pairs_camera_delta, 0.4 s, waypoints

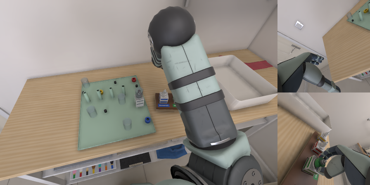R 212 -1 667, 0 66 75, 95 24 -21, 20, tips 8 23 104, 21 55 105, 5 56 105, -8 36 47. L -493 198 349, 0 66 75, 54 63 -56, 81, tips 13 10 103, 18 -89 104, 3 -89 105, -11 -90 102. Base. Head -33 48. Camera 597, 0 -66 -75

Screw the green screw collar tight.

R: position x=+1 y=+1 z=+0 rotation rx=-0.1 ry=+0.1 rz=+0.3 grip=+4 thumb thumb_x=-1 thumb_y=-3 thumb_z=+0 index index_x=+0 index_y=+3 index_z=+0 middle middle_x=+1 middle_y=+3 middle_z=+0 ring ring_x=+0 ring_y=-1 ring_z=+1 | L: position x=+0 y=+0 z=+0 | base forward=+0 left=+0 turn_left=+0.0
